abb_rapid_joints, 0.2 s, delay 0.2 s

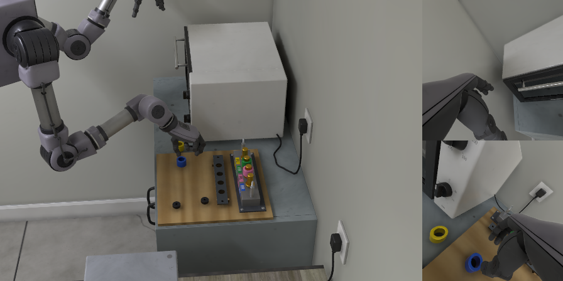R joints -4 4 111 -11 -72 24, 448 -326 60, 0 0 -100, 93 -38 0, 44, tips 15 17 124, 23 76 125, 5 76 125, -11 40 66, -27 38 59. L joints 44 -13 97 -14 -103 -2, 617 192 328, 0 0 -100, -100 0 0, 96, tips 15 12 123, 26 -105 124, 5 -106 125, -16 -106 122, -40 -102 103. Torso joints 697. Base. Camera -442 -1766 1354, 45 66 -59, 82 -57 0
T_ROB_R: MoveAbsJ [-4.4,3.6,110.6,-11.0,-72.0,23.5], vmax, fine, tool0;
T_ROB_R: g_MoveTo 43.7;
T_ROB_R: Set_thumb [15.3,17.5,124.4];
T_ROB_R: Set_index [23.1,76.2,125.3];
T_ROB_R: Set_middle [5.0,76.1,125.5];
T_ROB_R: Set_ring [-11.3,39.9,65.7];
T_ROB_R: Set_little [-27.1,37.7,59.2];
T_ROB_L: MoveAbsJ [43.6,-13.4,96.7,-13.7,-103.1,-1.6], vmax, fine, tool0;
T_ROB_L: g_MoveTo 96.0;
T_ROB_L: Set_thumb [15.0,12.0,123.1];
T_ROB_L: Set_index [25.9,-105.4,124.4];
T_ROB_L: Set_middle [5.0,-106.2,125.3];
T_ROB_L: Set_ring [-16.1,-106.3,121.7];
T_ROB_L: Set_little [-39.7,-102.0,103.2];
Set_torso [696.8];
Set_base [0.0,0.0,0.0];

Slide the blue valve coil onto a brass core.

T_ROB_R: MoveAbsJ [-7.2,0.4,111.1,-12.5,-69.1,21.2], vmax, fine, tool0;
T_ROB_R: g_MoveTo 43.6;
T_ROB_R: Set_thumb [15.4,17.3,124.4];
T_ROB_R: Set_index [22.8,76.3,125.2];
T_ROB_R: Set_middle [5.0,75.7,125.4];
T_ROB_R: Set_ring [-11.5,39.9,65.8];
T_ROB_R: Set_little [-27.3,37.4,59.1];
T_ROB_L: MoveAbsJ [43.6,-13.5,96.7,-13.7,-103.1,-1.6], vmax, fine, tool0;
Set_base [-0.1,0.0,0.0];
